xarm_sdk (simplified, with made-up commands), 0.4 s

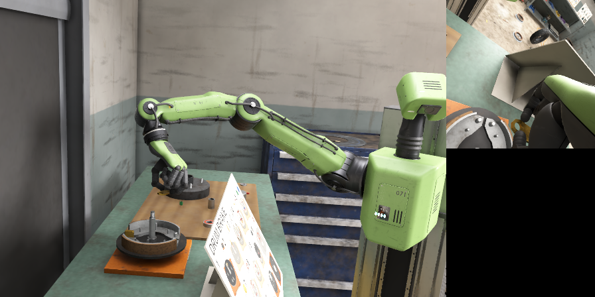R 509 -469 1006, 28 -3 -96, -25 96 -10, 7, tips 17 32 106, 18 62 107, 6 45 62, -10 43 55. Base. Camera 1262 285 1380, -78 -59 -22, -62 79 6
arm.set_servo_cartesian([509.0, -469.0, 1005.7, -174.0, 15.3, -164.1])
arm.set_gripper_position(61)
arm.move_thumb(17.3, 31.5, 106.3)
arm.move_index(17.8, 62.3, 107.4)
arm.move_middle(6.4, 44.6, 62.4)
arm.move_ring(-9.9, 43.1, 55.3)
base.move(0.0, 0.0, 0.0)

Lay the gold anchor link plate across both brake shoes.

arm.set_servo_cartesian([488.7, -448.6, 933.3, -179.7, 9.1, -146.9])
arm.set_gripper_position(0)
arm.move_thumb(17.7, 38.4, 102.7)
arm.move_index(18.8, 55.3, 103.7)
arm.move_ring(-9.9, 43.1, 55.2)
